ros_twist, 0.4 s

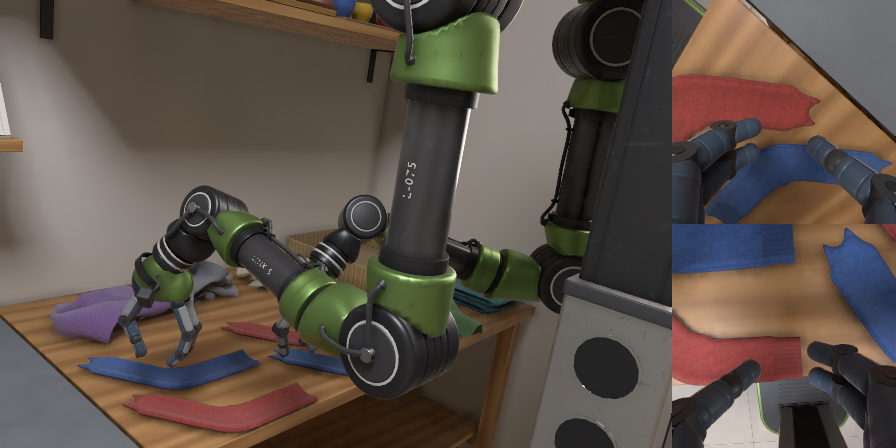R 366 56 95, 19 0 -98, 0 -100 0, 37, tips 0 -27 146, 12 27 147, -12 27 147. L 463 258 96, 0 0 -100, 83 56 0, 37, tips 0 27 145, 12 -26 147, -12 -26 147. Base. Camera -266 745 533, 63 -74 -23, -74 -66 13

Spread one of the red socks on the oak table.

right_twist: {linear: {x: -0.019, y: 0.030, z: -0.121}, angular: {x: 0.00, y: 0.38, z: 0.00}}
right_gripper: {position: 0.037}
right_thumb: {thumb_x: 0.000, thumb_y: 0.000, thumb_z: 0.000}
right_index: {index_x: 0.000, index_y: 0.000, index_z: 0.000}
right_middle: {middle_x: 0.000, middle_y: 0.000, middle_z: 0.000}
left_twist: {linear: {x: -0.012, y: 0.002, z: -0.122}, angular: {x: 0.00, y: 0.00, z: 0.00}}
left_gripper: {position: 0.037}
left_thumb: {thumb_x: 0.000, thumb_y: 0.000, thumb_z: 0.000}
left_index: {index_x: 0.000, index_y: 0.000, index_z: 0.000}
left_middle: {middle_x: 0.000, middle_y: 0.000, middle_z: 0.000}
cmd_vel: {linear: {x: 0.000, y: 0.000}, angular: {z: 0.000}}
